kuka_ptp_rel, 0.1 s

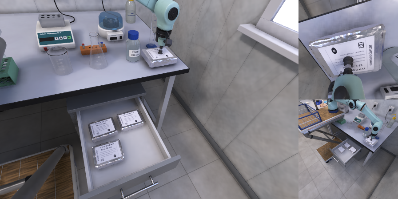R joints 86 86 9 30 -10 63 -81, 282 -827 818, 0 0 -100, 0 100 0, 0. Camera -319 -460 1213, 60 -34 -72, -40 -91 10

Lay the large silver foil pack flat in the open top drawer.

PTP_REL {A1 1.15, A2 -1.97, A3 -0.55, A4 3.00, A5 0.57, A6 -1.05, A7 -1.07}
